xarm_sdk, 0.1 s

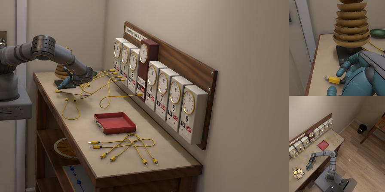R 336 114 36, -67 33 -67, 44 90 0, 13, tips 14 22 90, 14 57 91, 5 36 63. Base. Camera -142 -1950 760, 39 86 -33, 92 -38 9
arm.set_servo_cartesian([336.1, 113.6, 36.3, -179.9, -48.0, 153.7])
arm.set_gripper_position(133)
arm.move_thumb(14.3, 21.6, 90.0)
arm.move_index(14.3, 57.4, 91.3)
arm.move_middle(5.1, 36.3, 62.7)
base.move(0.0, 0.0, 0.0)

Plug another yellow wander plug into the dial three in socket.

arm.set_servo_cartesian([337.0, 142.3, 15.0, -179.9, -48.0, 153.2])
arm.move_thumb(14.3, 21.3, 90.0)
arm.move_index(14.2, 57.7, 91.2)
arm.move_middle(5.1, 36.3, 62.8)
base.move(0.0, -0.1, 0.0)
